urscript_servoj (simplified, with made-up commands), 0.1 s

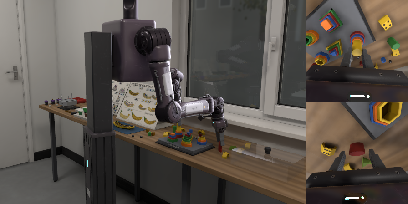R joints 7 4 -21 87 5 -84 39, 501 -136 55, 16 -7 -98, 38 92 0, 60. L joints 64 41 -96 109 -66 -34 132, 396 116 105, 17 -5 -98, 33 94 0, 25. Torso joints 826. Base. Camera -483 -1344 556, 43 88 -19, 90 -44 1
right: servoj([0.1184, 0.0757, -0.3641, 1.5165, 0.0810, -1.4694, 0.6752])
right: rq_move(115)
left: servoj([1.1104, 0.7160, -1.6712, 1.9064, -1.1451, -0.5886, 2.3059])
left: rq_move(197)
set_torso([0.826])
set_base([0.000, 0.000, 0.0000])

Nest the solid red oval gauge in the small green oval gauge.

right: servoj([0.1237, 0.0870, -0.3518, 1.5029, -0.0443, -1.4582, 0.7870])
right: rq_move(205)
left: servoj([1.0876, 0.7111, -1.6855, 1.8771, -1.1023, -0.6011, 2.2683])
left: rq_move(255)
set_torso([0.827])
set_base([0.000, 0.000, -0.0004])
